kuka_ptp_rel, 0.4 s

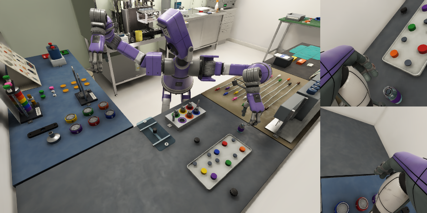R joints 54 118 23 90 -64 90 -169, 402 -418 307, 0 0 -100, 100 0 0, 96, tips 15 -12 123, 21 106 124, 4 106 125, -13 107 122. L joints 149 74 -90 116 75 -85 53, 524 325 93, 0 0 -100, -98 -22 0, 50, tips 15 -14 124, 24 -79 125, 6 -79 125, -10 -40 66. Torso joints 251. Base. Camera 1146 -97 672, -77 -3 -64, -5 100 1

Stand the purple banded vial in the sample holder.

L: PTP_REL {A1 -4.14, A2 0.27, A3 -1.31, A4 2.36, A5 -3.73, A6 3.60, A7 3.39}
L: GRIP(39.1)
L: SET_thumb({thumb_x -0.1, thumb_y -5.0, thumb_z 0.0})
L: SET_index({index_x 0.0, index_y 5.8, index_z 0.1})
L: SET_middle({middle_x 0.0, middle_y 4.8, middle_z 0.0})
